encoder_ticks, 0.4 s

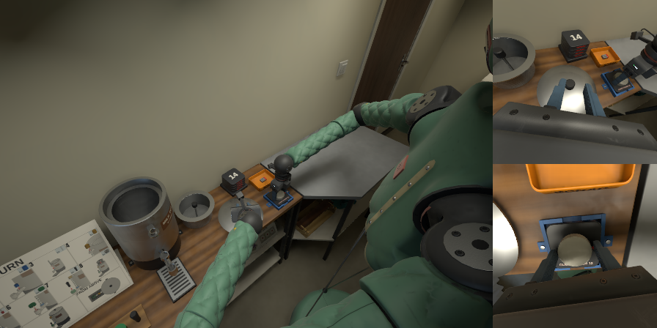R joints 28 59 -65 121 -131 80 77, 513 -284 38, 0 0 -100, -30 -96 0, 68. L joints 60 42 -99 122 10 -35 -123, 603 -49 163, 45 -68 -57, -83 -55 0, 34. Torso joints 857. Camera 323 519 970, 32 -67 -67, -90 -43 0
2371,2715,1307,3426,554,2954,2919,68,2728,2524,917,3437,2158,1645,645,34,857

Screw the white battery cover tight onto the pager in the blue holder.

2453,2732,1208,3426,575,2916,2368,68,2728,2525,917,3437,2158,1646,645,34,857
